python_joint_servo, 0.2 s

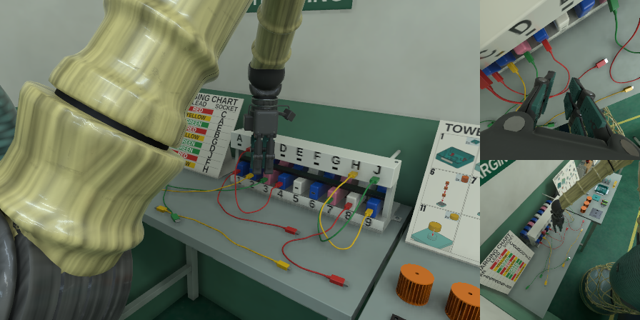R joints 150 16 19 111 -31 -47 88, 681 -167 135, 0 0 -100, -83 -55 0, 28. Torso joints 501. Base. Camera -48 -472 435, 84 42 -34, 46 -89 2
arm.servo_j([2.616, 0.274, 0.334, 1.945, -0.549, -0.827, 1.543])
arm.gripper.move(0.028)
torso.move(0.501)
base.move(0.000, 0.000, 0.000)

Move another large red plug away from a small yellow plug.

arm.servo_j([2.640, 0.249, 0.236, 2.009, -0.497, -0.738, 1.739])
arm.gripper.move(0.031)
torso.move(0.500)
